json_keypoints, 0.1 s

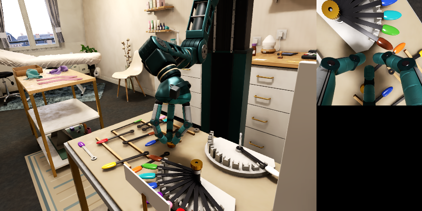R 567 132 103, 32 9 -94, 14 -99 -5, 15, tips 0 -16 152, 14 8 152, -13 8 153. Base. Camera 942 423 377, -71 -61 -35, -63 77 -6
{"arm": {"points": [528.9, 120.5, 216.8, 564.3, 149.0, 104.3, 569.3, 114.2, 102.6], "thumb": [0.0, -16.1, 152.4], "index": [13.9, 8.0, 152.4], "middle": [-13.4, 7.8, 152.7]}, "base": [0.0, 0.0, 0.000]}

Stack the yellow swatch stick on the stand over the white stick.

{"arm": {"points": [571.0, 77.2, 215.8, 601.2, 99.0, 100.3, 597.4, 64.0, 98.2], "thumb": [0.0, -16.2, 152.4], "index": [13.5, 8.4, 152.4], "middle": [-13.6, 7.8, 152.7]}}
